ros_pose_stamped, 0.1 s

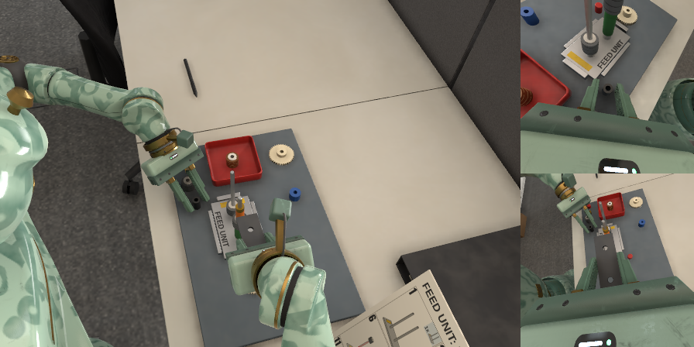R 473 -97 197, 23 67 -71, 95 -33 0, 35. L 479 119 33, 9 -71 -70, -99 -12 -1, 29. Camera 264 -371 866, 36 46 -81, 82 -57 3
right_pose: {position: {x: 0.4729, y: -0.0969, z: 0.1975}, orientation: {x: -0.752, y: -0.536, z: -0.313, w: 0.222}}
right_gripper: {position: 0.0349}
left_pose: {position: {x: 0.4792, y: 0.1195, z: 0.0326}, orientation: {x: 0.689, y: -0.614, z: 0.291, w: 0.253}}
left_gripper: {position: 0.0293}

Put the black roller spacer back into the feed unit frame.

right_pose: {position: {x: 0.4729, y: -0.0972, z: 0.1974}, orientation: {x: -0.752, y: -0.536, z: -0.313, w: 0.222}}
right_gripper: {position: 0.0000}
left_pose: {position: {x: 0.4787, y: 0.1191, z: 0.0321}, orientation: {x: 0.689, y: -0.614, z: 0.291, w: 0.253}}
left_gripper: {position: 0.0003}
